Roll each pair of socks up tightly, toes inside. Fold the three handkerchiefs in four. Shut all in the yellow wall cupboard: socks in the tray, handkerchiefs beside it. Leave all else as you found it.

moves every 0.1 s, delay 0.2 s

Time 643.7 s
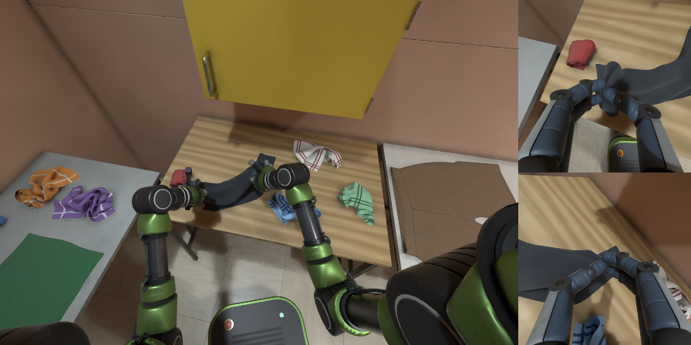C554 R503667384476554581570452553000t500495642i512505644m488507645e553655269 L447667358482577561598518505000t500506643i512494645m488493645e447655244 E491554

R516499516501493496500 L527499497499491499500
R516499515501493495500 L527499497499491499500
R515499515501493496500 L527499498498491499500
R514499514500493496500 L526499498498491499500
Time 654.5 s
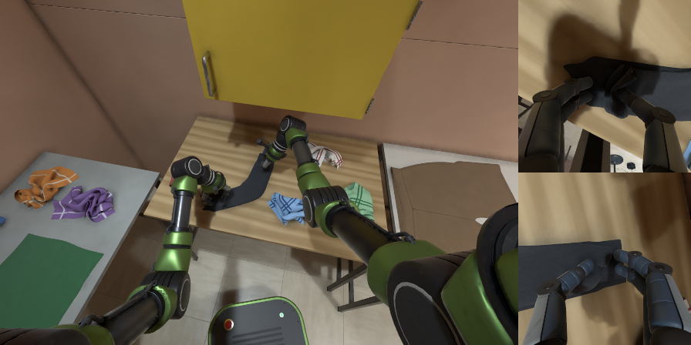C555 R506692406469586542537470588028t500477645i512522647m488522647e541629314 L456695357496600498594505533035t500526645i512475646m488475647e442649266 E491554

R504489484507502498500 L499487499
R504489484507502498500 L499487499
R504489485507501499500 L500487499
R502492489506501499500 L500490499
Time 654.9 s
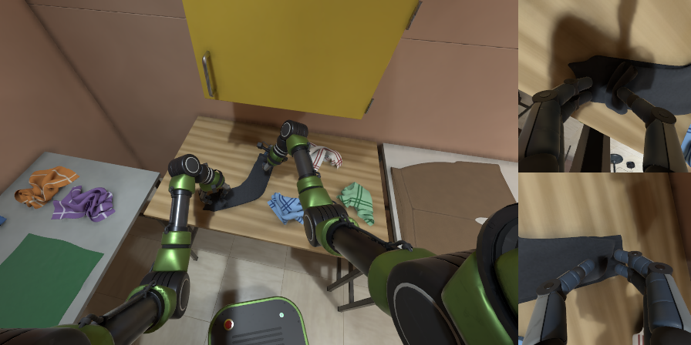C555 R507688401472583549538462585028t500477645i512522647m488522647e542637305 L455691357496600499594504533035t500527645i512475646m488474647e441649266 E491554

hold
R500498498
R501499499500500500500
hold
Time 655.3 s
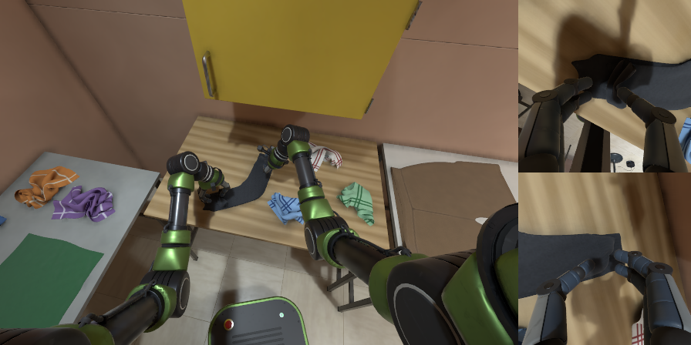C555 R508686398474580554538457582028t500477645i512522647m488522647e543641298 L455688357496600499594504533035t500527645i512475646m488474647e441649267 E491554

hold
R500499499
hold
L500499499
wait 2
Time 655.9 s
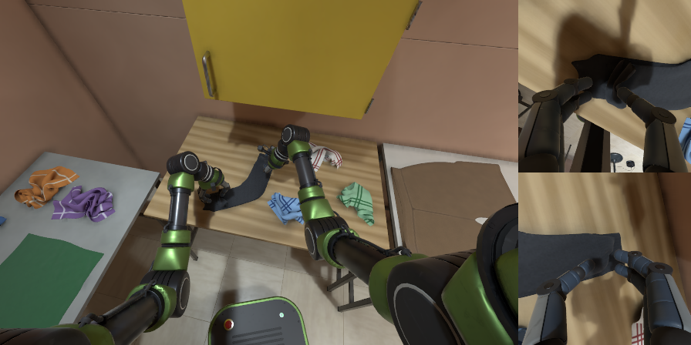C555 R508686398474580554538457582028t500477645i512522647m488522647e543641298 L455688357496600499594504533035t500527645i512475646m488474647e441649267 E491554

R505496488501499503500
R511493478501497506500
R515491468501496508500
R515490464502495510500
R513491461502495510500
